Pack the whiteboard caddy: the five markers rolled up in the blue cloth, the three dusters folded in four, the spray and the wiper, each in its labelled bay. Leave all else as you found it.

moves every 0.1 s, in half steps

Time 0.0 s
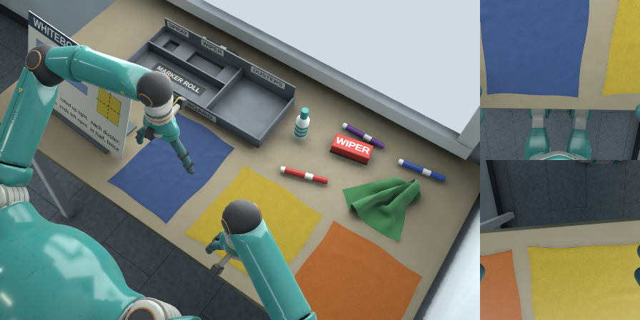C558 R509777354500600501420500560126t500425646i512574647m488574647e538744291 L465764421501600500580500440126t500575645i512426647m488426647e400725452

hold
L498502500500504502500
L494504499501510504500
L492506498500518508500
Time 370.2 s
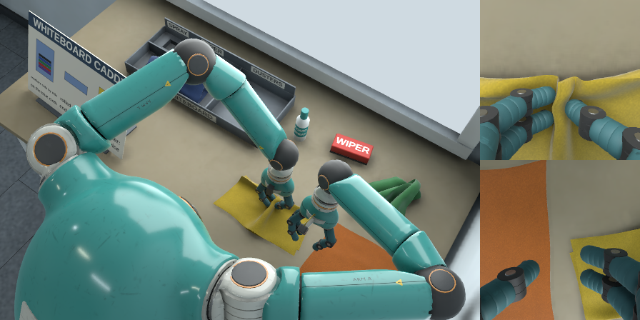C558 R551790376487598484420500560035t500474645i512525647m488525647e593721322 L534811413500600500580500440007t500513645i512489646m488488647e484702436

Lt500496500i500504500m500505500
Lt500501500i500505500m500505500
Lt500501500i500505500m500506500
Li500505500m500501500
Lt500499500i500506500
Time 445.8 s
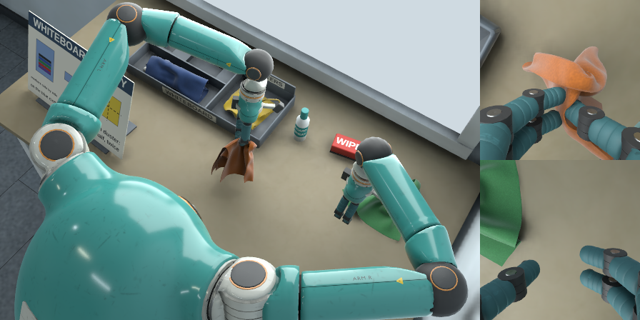C558 R578783394500600500440500420034t500474646i512525647m488525647e593717323 L511777442489598483495482402000t500512645i512497646m488495647e446708467

L469504542485530501500
L469504542488530499500
L472504540488530499500
L474506539487530501500
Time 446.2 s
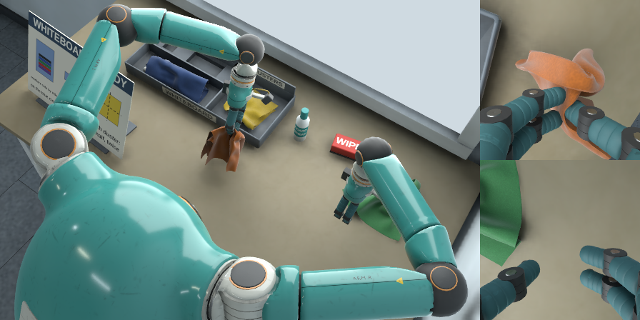C558 R577783394500600500440500420034t500474646i512525647m488525647e593717323 L504778451485596476473472408000t500512645i512497646m488495647e439712470

L480506538487530501500
L485504535488530499500
L490506533488530499500e506508499
L497506530488528499500
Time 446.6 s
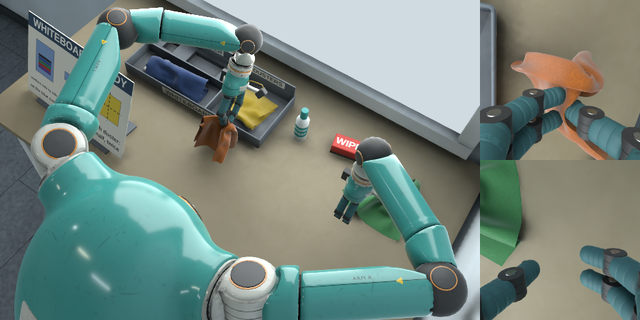C558 R577782394500600500440500420034t500474646i512525647m488525647e593717323 L500779459479593471453464419000t500512645i512497646m488496646e439715471

L505506530489518501500
L511508530493506504500
L517508533495502505500
L520510536495500505500
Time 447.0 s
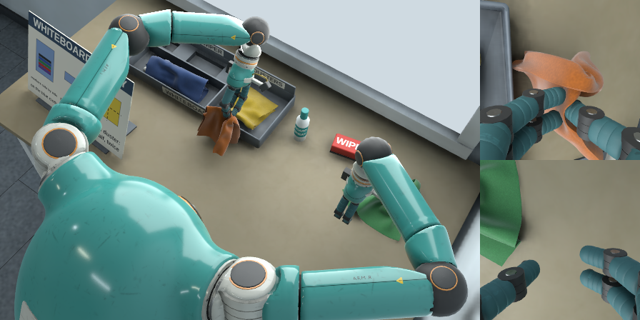C558 R578783394500600499440500420034t500474646i512525647m488525647e593717323 L503780466475591466450458425000t500512645i512497646m488496646e445718469

L522512536495500505500
L522510534497500503500
L521508532502500500500
L520510530505500497500
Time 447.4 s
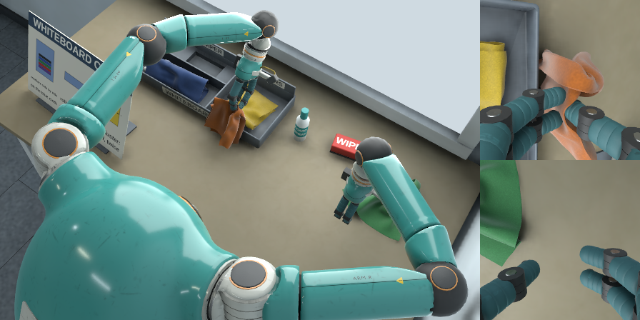C558 R578783394500600499440500420034t500474646i512525647m488525647e593717323 L508782473473590465450456425000t500512645i512497646m488496646e454722466

L520510528507500496500
L518512527507500496500
L518512527508500494500
L517512525508500494500
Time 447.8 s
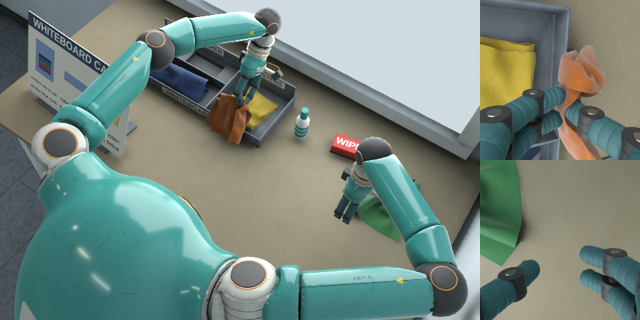C558 R578783394500600499440500420034t500474646i512525647m488525647e593717323 L512785479477592469449462423000t500512645i512497646m488496646e459724463

L515512522510500494500
L516514520512500493500
L516516520513500491500
L514518518511500490500
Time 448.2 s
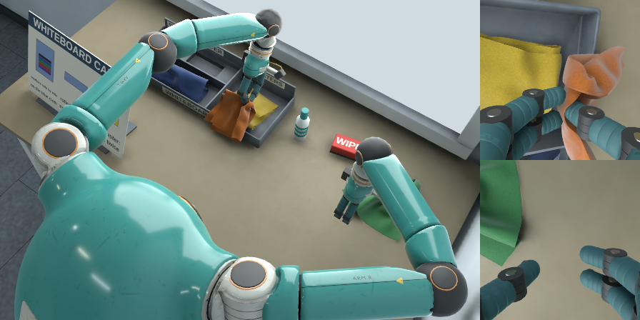C558 R578783394500600499440500420034t500474646i512525647m488525647e593717323 L515788484482596477447471420000t500512645i512497646m488496646e460724462

L511514515508500492500
L508510510505500495500
L503506505503500497500
hold
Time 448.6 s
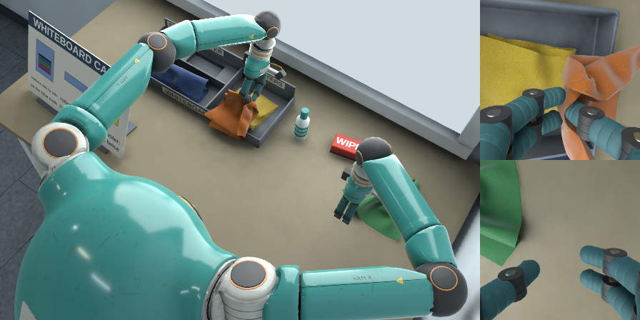C558 R578783394500600499440500420034t500474646i512525647m488525647e593717323 L517790486486597480446476419000t500512645i512497646m488496646e460725463

hold
hold
L499490498502500500500
L496480493502500499500
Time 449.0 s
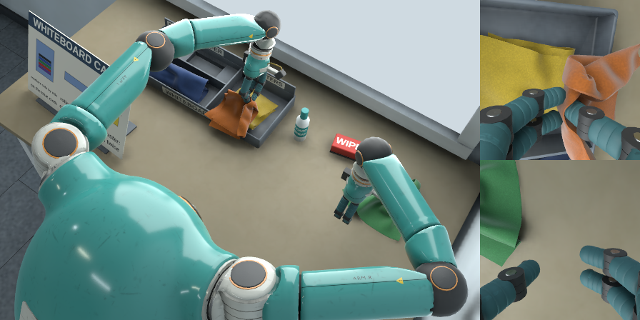C558 R578783394500600499440500420034t500474646i512525647m488525647e593717323 L516789486486597481446477419000t500512645i512497646m488496646e459724463

L493470488505500497500
L490466481505500497500
L490464475505500495500
L489468470505498495500
